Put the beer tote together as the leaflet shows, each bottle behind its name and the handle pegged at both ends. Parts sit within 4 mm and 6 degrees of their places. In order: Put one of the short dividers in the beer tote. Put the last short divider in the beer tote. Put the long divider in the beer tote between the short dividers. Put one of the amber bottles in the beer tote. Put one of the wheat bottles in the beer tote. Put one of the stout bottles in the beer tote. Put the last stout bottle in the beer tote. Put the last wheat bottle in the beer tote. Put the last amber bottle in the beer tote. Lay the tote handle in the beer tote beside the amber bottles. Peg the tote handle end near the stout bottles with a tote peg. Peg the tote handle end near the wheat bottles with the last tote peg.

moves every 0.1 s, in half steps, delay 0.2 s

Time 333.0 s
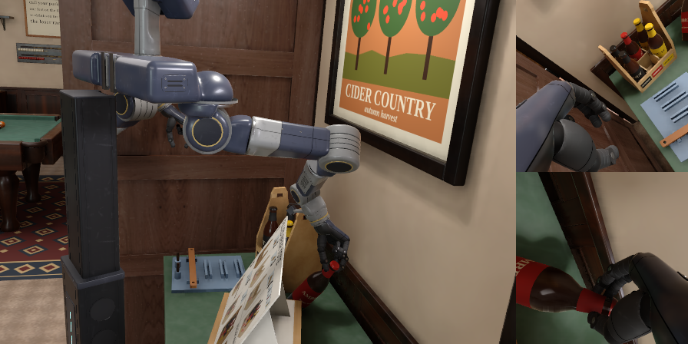C516 R564652543499584446586527542018t516532623i524565625m506564624r490543556l478542551e550554496 L437588641500600500401500489031t515476625i524430625m507430625r490460566l478461559e363589611

R499478497489502481500
R496482500486502482500
R491484505482500478500
R488488507478500476500
R482492514478500476500t503539480e479538561
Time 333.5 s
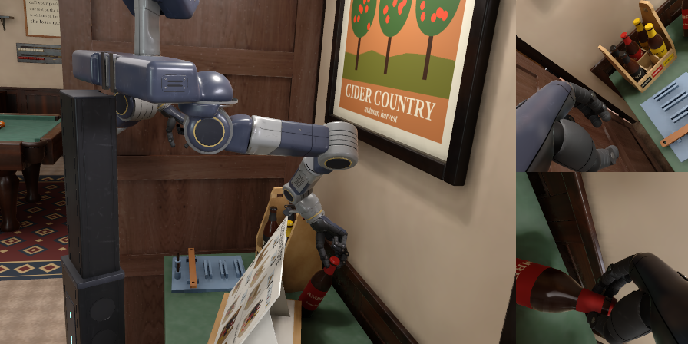C516 R564648543509579440590520539018t516532623i524566625m506563624r490543556l478542551e550553502 L437588641500600500401500489031t515476625i524430625m507430625r490460566l478461559e363589611

R478494518478500476500e474546559
R473498520478500476500e468540567
R470500521482500478500e463532571
R473502520486500482500e466526557
R480500515488500488500e471522542
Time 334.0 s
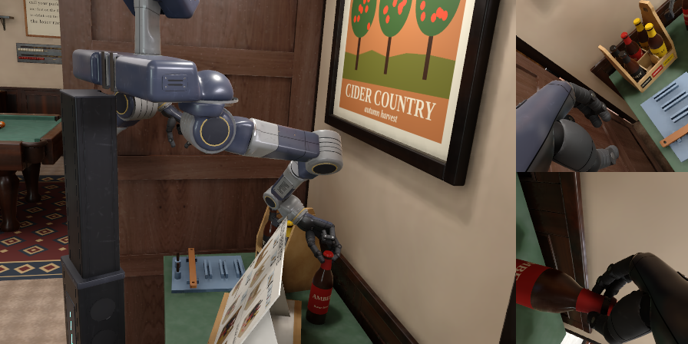C516 R560646547525561425593506536018t516531624i524565625m506563624r490543556l478542551e544562519 L437588641500600500401500489031t515476625i524430625m507430625r490460566l478461559e363589611

R488498506e484510523
hold
hold
hold
hold
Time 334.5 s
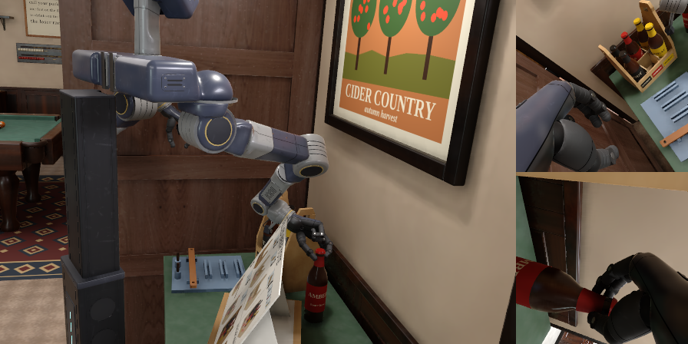C516 R556646550531551420593500536018t516532624i524565625m506563624r490543556l478542551e538566529 L437588641500600500401500489031t515476625i524430625m507430625r490460566l478461559e363589611

hold
R496500498
R496504498t502539480i496476490m500482491
hold
R497500496
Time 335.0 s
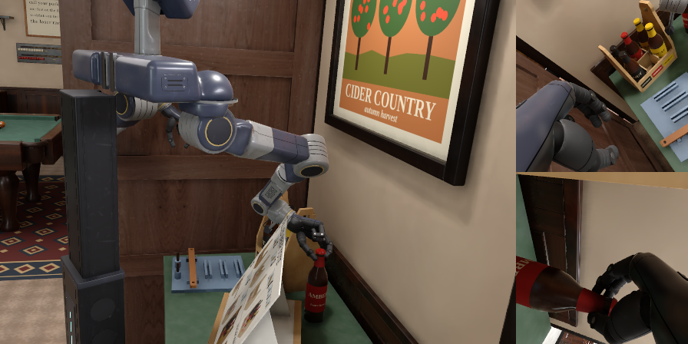C516 R556646550531551420593500536018t516532624i524565625m506563624r490543556l478542551e538566529 L437588641500600500401500489031t515476625i524430625m507430625r490460566l478461559e363589611

Ri497477491m497483492
hold
R499502497t501531487i497482494m498487495
R499502497t501511497i499494498m501495498
R499500497500500500500t501499500i500501500m502500500
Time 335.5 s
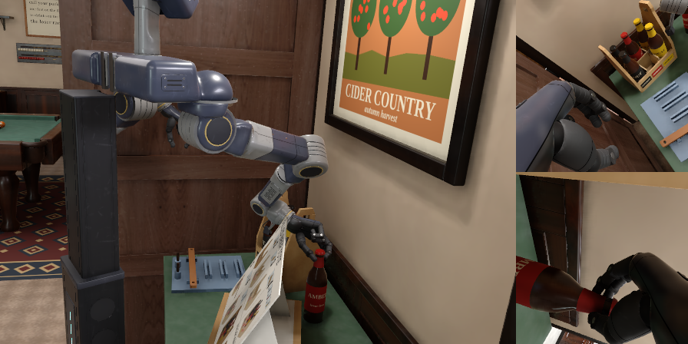C516 R555647550531551420593500536018t515531623i524565625m506564624r490543556l478542551e538567529 L437588641500600500401500489031t515476625i524430625m507430625r490460566l478461559e363589611

Rt501498500i501502500m502502500
Rt501497500i500503500m501503500
Rt500497500i500504500m501504500
Rt500491500i500508500m500508500r500498503l501498502
Rt500493500i500505500m499506500r500499503l500499503
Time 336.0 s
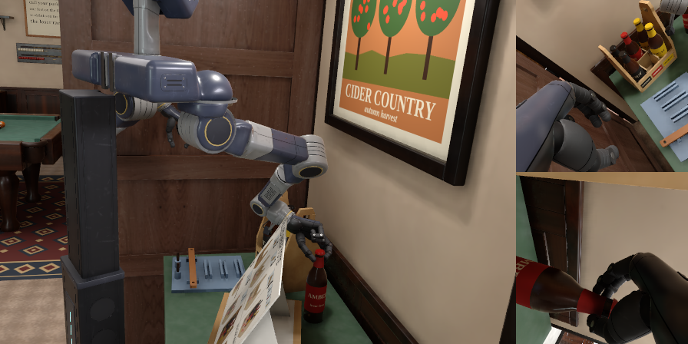C516 R555647550531551420593500536024t515528624i524568625m508566625r490543556l478542551e538567529 L437588641500600500401500489031t515476625i524430625m507430625r490460566l478461559e363589611

Ri500502500r500498506l501498506
Rr500499503l500499504
Rr500500502
Rr500500502l500500502
Rl501499502
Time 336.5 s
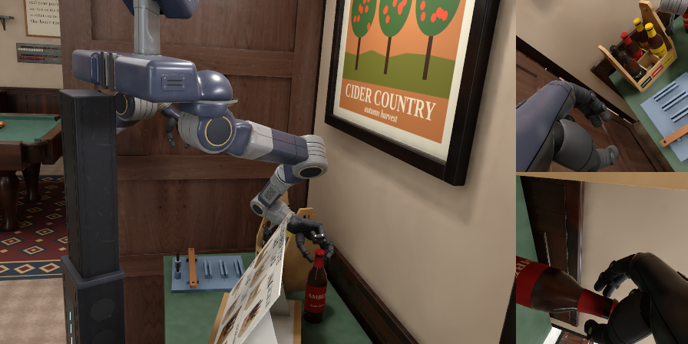C516 R555647550531551420593500536038t515520624i524573625m507573625r490541561l479539556e538567529 L437588641500600500401500489031t515476625i524430625m507430625r490460566l478461559e363589611

R499500497r500500502l501500502
Rr500500502
Rr500500502l500500501
hold
R500500496r500499501
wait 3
R492486516t500499500i500501500m499501500
R483472536
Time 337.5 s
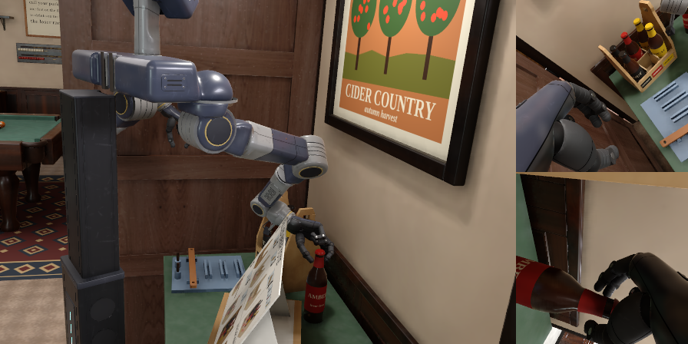C516 R556647550531551420593500536038t515520624i524573625m507573625r490540566l478539559e538567529 L437588641500600500401500489031t515476625i524430625m507430625r490460566l478461559e363589611

R484468539503500499500
R489468528504502500500
R498460508513508502500e513470495
R505452489521514501500
R513448477529518500500
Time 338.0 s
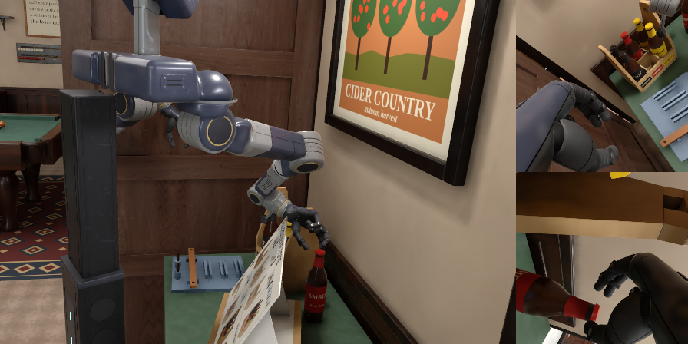C516 R552640558530554421594499535040t515519624i524574625m506574625r490540566l479539559e536565533 L437588641500600500401500489031t515476625i524430625m507430625r490460566l478461559e363589611

R513446473530520501500
R513446473530520503500e532462442
R512450475530520503500e526452450
R510458478528520502500e520454454
R508466484526518501500e515464460
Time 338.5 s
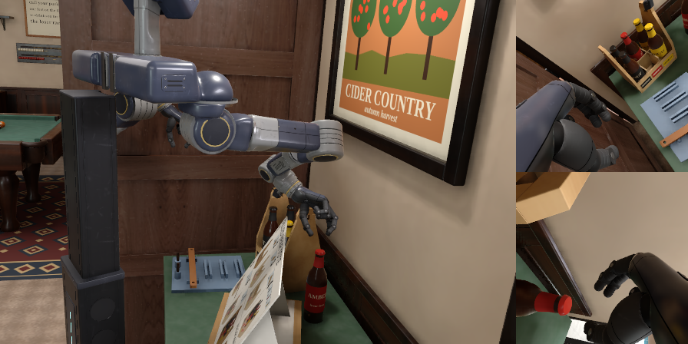C516 R555627553516574435598494517040t515519624i524574625m506574625r490540566l479539559e545554520 L437588641500600500401500489031t515476625i524430625m507430625r490460566l478461559e363589611

R502488496520514501500e508490475
R493510505513510502500e501514494
R489522513509506500500e497520507
R488528512509506500500e497518512
R493516501515510501500e503510490
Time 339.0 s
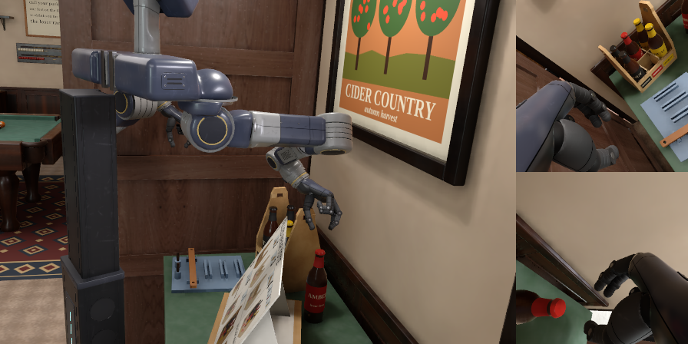C516 R555623553507585448600493502040t515519624i524574625m506574625r490540566l479539559e548548511 L437588641500600500401500489031t515476625i524430625m507430625r490460566l478461559e363588610

R500502491523514502500
R508502488528516502500
R510510489526516501500
R509518495520514501500
R504526500513508502500
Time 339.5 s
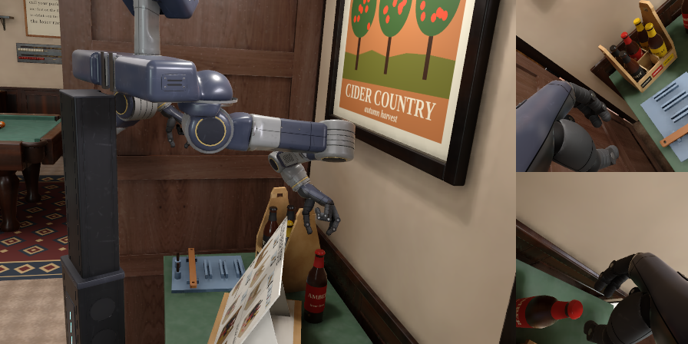C516 R555627554501594465599495490040t515519624i524574625m506574625r490540566l479539559e549551506 L437588641500600500401500489031t515476625i524430625m507430625r490460566l478461559e363589611

R502518501
hold
hold
R498498495
R499502493
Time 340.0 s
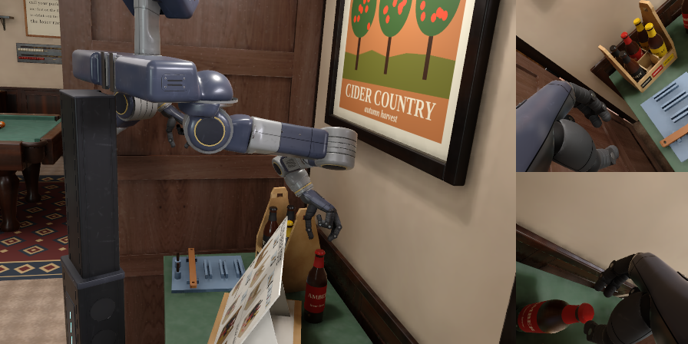C516 R556632554499596472599497484040t515519624i524574625m506574625r490540566l479539559e550555503 L437588641500600500401500489031t515476625i524430625m507430625r490460566l478461559e363589611

R500516491
R499532488500502500500
R500536487
R499536488e498514499
R499534488e497512501
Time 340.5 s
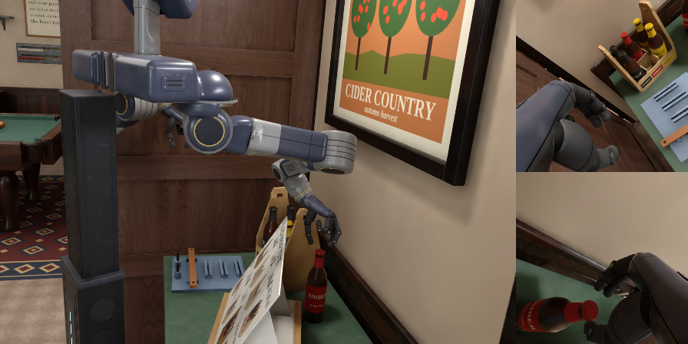C516 R556636553499596472599496484040t515519624i524574625m506574625r490540566l479539559e549557502 L437588641500600500401500489031t515476625i524430625m507430625r490460566l478461559e363589611

R498528490e497512501
R498516490
hold
R499500497
hold
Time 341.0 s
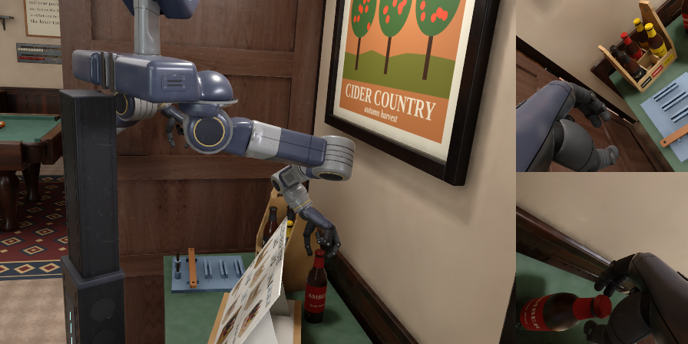C516 R556644550499596472599496484040t515519624i524574625m506574625r490540566l479539559e549561502 L437588641500600500401500489031t515476625i524430625m507430625r490460566l478461559e363589611

Rt500504500i500497500m500497500
Rt500511500i500489500m500489500
Rt500511500m500489500
Rt500510500i500489500m500490500
Rt500502499i500500499m500499499
Rt502518494i499494498m500492496r500500498l500501498
Rt504534485i497486494m500485492r500500497l501500497
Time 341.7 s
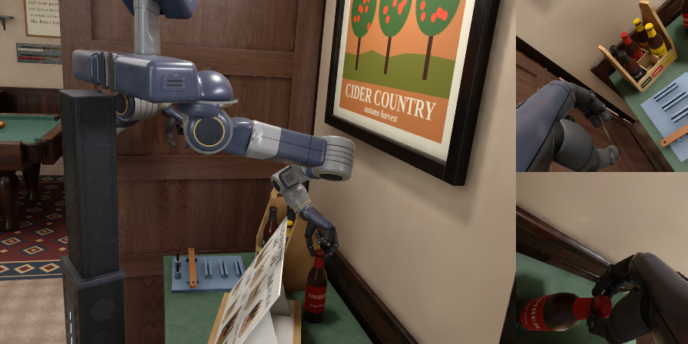C516 R556644550499596472599496484021t515528624i524564625m506565626r490540566l479539559e549561502 L437588641500600500401500489031t515476625i524430625m507430625r490460566l478461559e363589611

Rt505539480i497482493m499481490l501501497
Rt504536481m499480490r500500497l501501497
Rt504538480i497478491m499477489r500500497
Rt504537481l500500498
Rr500500497l500500498
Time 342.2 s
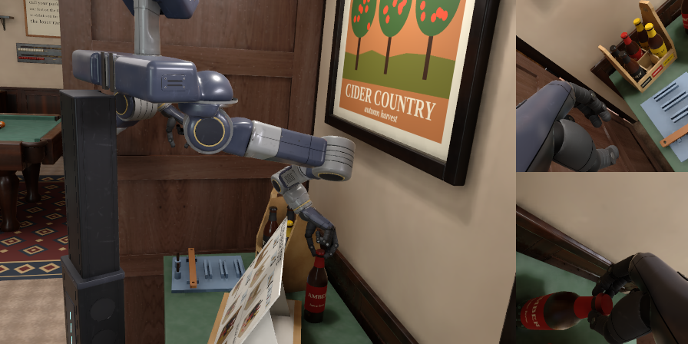C516 R556644550499596472599496484017t516533623i523564625m505565625r490540562l479540556e549561502 L437588641500600500401500489031t515476625i524430625m507430625r490460566l478461559e363589611

hold
Ri497480492r500501497l500501498
R498494499
R498488499
R498478499r500501499l500501499
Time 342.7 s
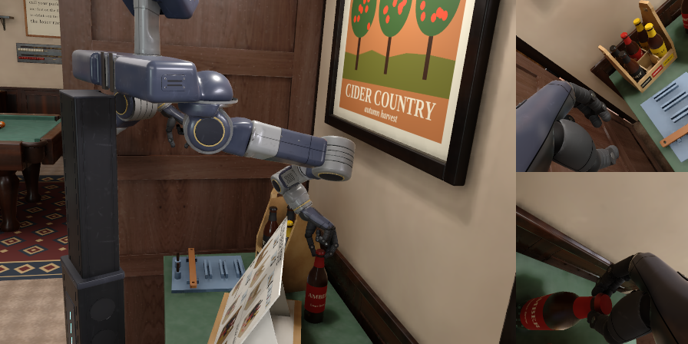C516 R556644550499596472599496484017t516532623i524563624m509565625r490540558l479540553e549561502 L437588641500600500401500489031t515476625i524430625m507430625r490460566l478461559e363589611

R498470499
R495466506500494500500
R487464518500488500500m496477488r499501499l500500499
R473462533500478500500
R459464544500468500500e499478530
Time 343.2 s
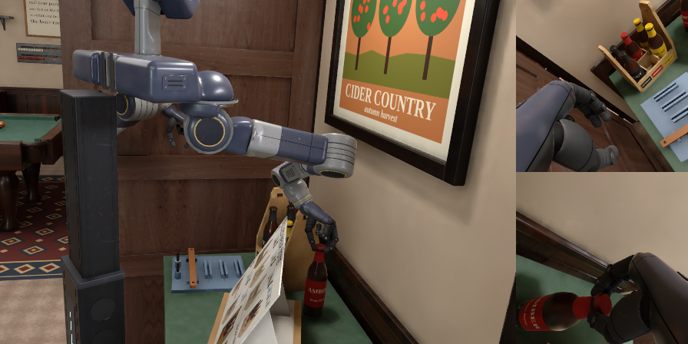C516 R555639551499596472599497485017t516532623i525562624m509565625r490542557l478542551e549558501 L437588641500600500401500489031t515476625i524430625m507430625r490460566l478461559e363589611

R443466544500464500500e497478534
R430468539503464499500t504538480i496482493r500501500e495478538
R412468531502464501500
R402468524500464500500t505537481
R398470527500464500500e481494558
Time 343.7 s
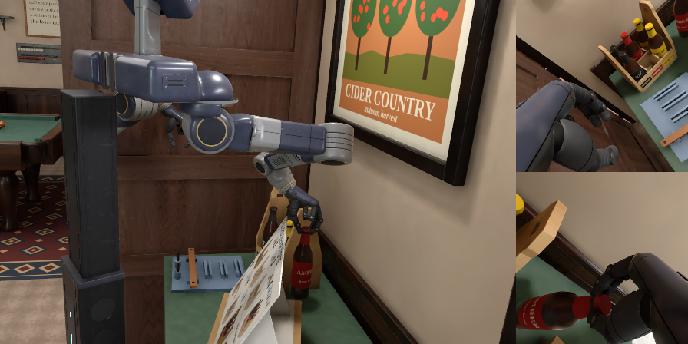C516 R543630563507596473599496514017t516532623i525562624m510565625r490542556l478542551e549553509 L437588641500600500401500489031t515476625i524430625m507430625r490460566l478461559e363589611

R404474534500464500500e476494564
R424478552500462500500t504536482i495483494e476490559
R444482571499462502500e473488556
R465486583500464500500e478486545
R478490587502464501500t504535483m495478489e480484537
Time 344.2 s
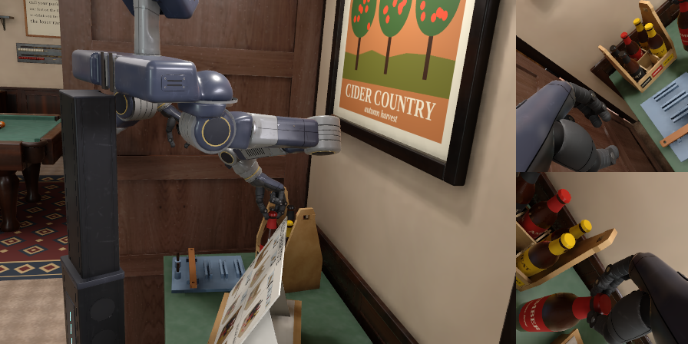C516 R518623573517596477588496548017t517532623i525562625m510565625r490543556l478542551e543551525 L437588641500600500401500489031t515476625i524430625m507430625r490460566l478461559e363589611

R488492581502462501500i497483493e487488523
R488492572502462501500t504534484i497484494e490486517
R486492557502464501500m495479489
R483492545502466501500
R484492532502468501500
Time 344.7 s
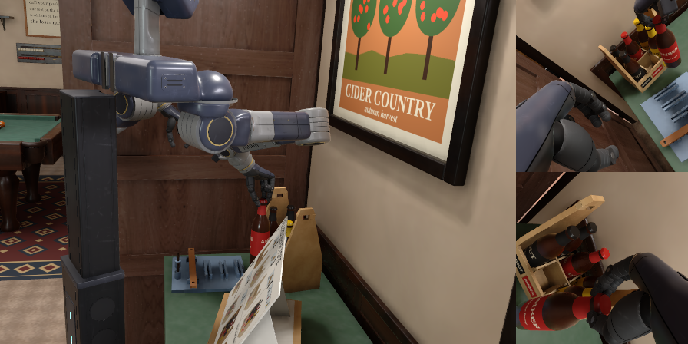C516 R512622596523596484566497575017t517531623i525562625m510565625r490543556l478542551e538548534 L437588641500600500401500489031t515476625i524430625m507430625r490460566l478461559e363589611

R491492524503474499500t503535483i497483493m502483491
R498494514503482499500t501534482i496481492m504483491
R503496508502488501500
R503496504t499534483m502481490
R503494499500498500500e499490502
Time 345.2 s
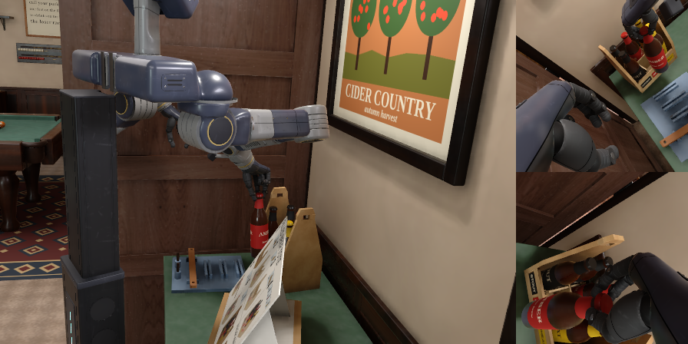C516 R509621606526596491544497590014t520534623i525563625m503563625r490543556l478542551e538547535 L437588641500600500401500489031t515476625i524430625m507430625r490460566l478461559e363589611

R501494498t498533483m501480489
Rt498532484i497481492
Rt498531485i497482493m502481490
hold
R500496496
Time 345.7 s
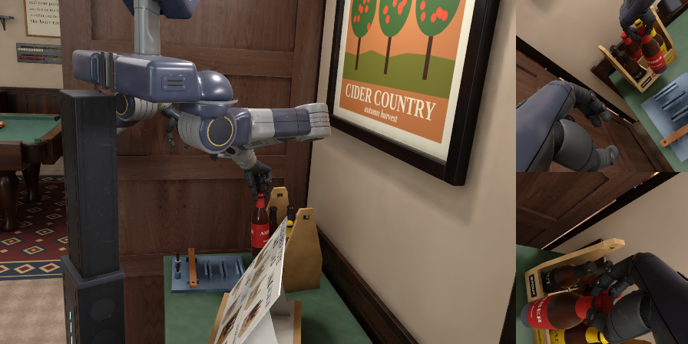C516 R510621607526596491541497591014t519534623i524562625m501563625r490543556l478542551e538545534 L437588641500600500401500489031t515476625i524430625m507430625r490460566l478461559e363589611

R504496497
R509496500501500498500t498530485i496484494m503480489
R516498503
R526498506t497530485
R536498508
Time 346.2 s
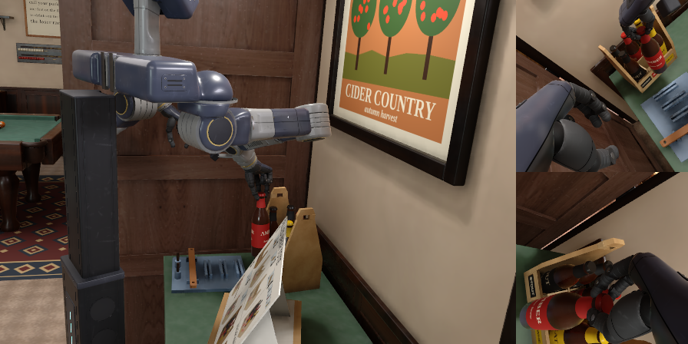C516 R511621608526596492541497591013t518534623i525561624m501563625r490543556l478542551e538545534 L437588641500600500401500489031t515476625i524430625m507430625r490460566l478461559e363589611

R541498511
R543498512t497530485m505479488e506494492
R543500512501502498500e503496495
R537498511e502502496
R527498509e502504496
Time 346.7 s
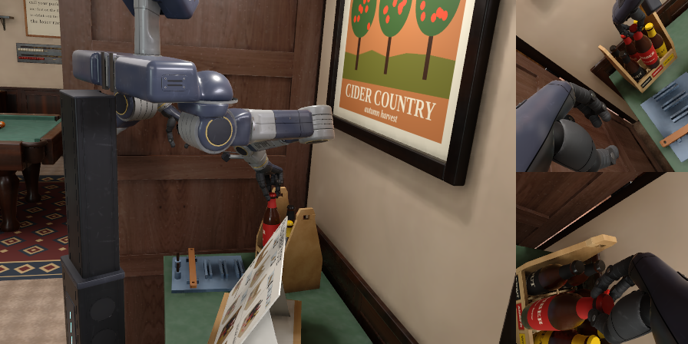C516 R521622611526596491541497591013t517534623i525561624m500563625r490543556l478542551e540546531 L437588641500600500401500489031t515476625i524430625m507430625r490460566l478461559e363589611

R519498502e501502498
R512498499e500502500
R504508497e499504502
R499518497e498508504
R495516497
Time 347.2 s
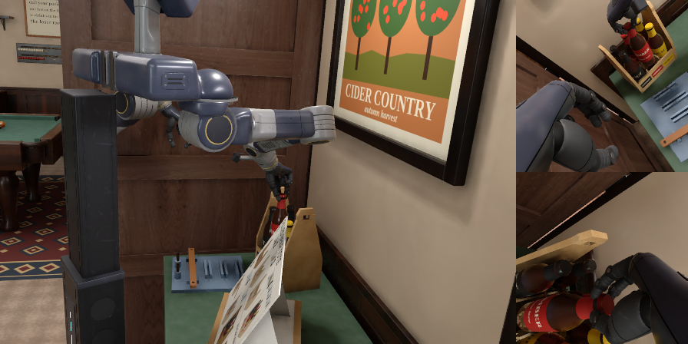C516 R528623613527596491542496591014t514534623i525560624m502565625r490543556l478542551e541546530 L437588641500600500401500489031t515476625i524430625m507430625r490460566l478461559e363589610

R494510495t500531485m503476487
hold
hold
R497496496
hold
